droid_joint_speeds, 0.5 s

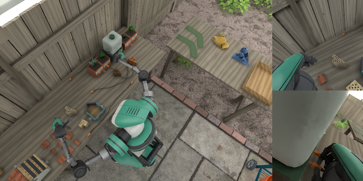R joints 106 50 -93 57 -133 81 -78, 696 -533 32, 22 -10 -97, 6 -99 11, 1, tips 18 35 107, 18 58 108, 6 45 63, -10 43 56, -22 42 51. L joints 112 75 -47 102 95 -99 33, 490 336 307, -1 -23 -97, -100 1 1, 96, tips 15 12 123, 21 -106 124, 4 -106 125, -13 -107 122, -28 -104 102. Torso joints 124. Base. Camera -62 334 1678, 20 -37 -91, -78 -62 8

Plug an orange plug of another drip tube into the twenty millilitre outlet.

[0.00, -0.05, 0.00, -0.09, 0.00, -0.02, -0.03, 1.00, 0.000, 0.001, -0.002, 0.000, -0.001, 0.002, 0.000, 0.000, 0.000, 0.000, 0.000, 0.000, 0.000, 0.000, 0.000, 0.00, 0.00, 0.00, 0.00, 0.00, 0.00, 0.00, 0.00, 0.000, 0.000, 0.000, 0.000, 0.000, 0.000, 0.000, 0.000, 0.000, 0.000, 0.000, 0.000, 0.000, 0.000, 0.000, 0.000, 0.000, 0.000, 0.000]
